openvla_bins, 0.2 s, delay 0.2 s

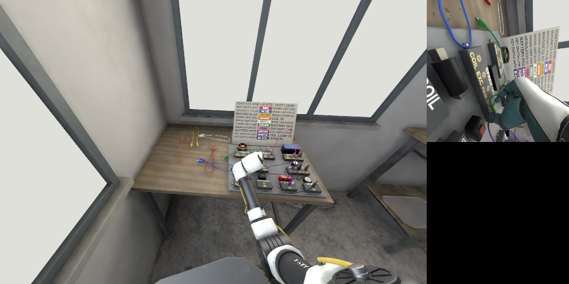R 260 140 801, 60 56 57, -14 -63 77, 11, tips 15 28 125, 15 65 125, 6 43 74, -10 40 66, -22 39 59. Base. Camera 667, 1 -77 -64

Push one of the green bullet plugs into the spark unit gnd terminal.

128 128 128 128 128 128 29 128 128 128 128 128 128 128 128 128 128 128 128 128 128 128 128 128 128
